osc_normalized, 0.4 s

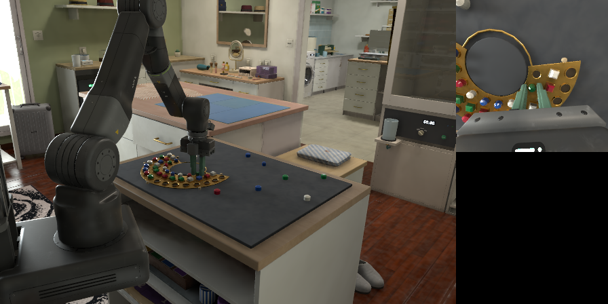R 433 313 29, 0 0 -100, 69 -72 0, 20. Base. Camera 40 -846 533, 38 86 -33, 92 -39 2

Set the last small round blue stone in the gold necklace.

[0.051, 0.004, 0.138, 0.000, 0.000, 0.000, 0.64, 0.000, 0.000, 0.000]
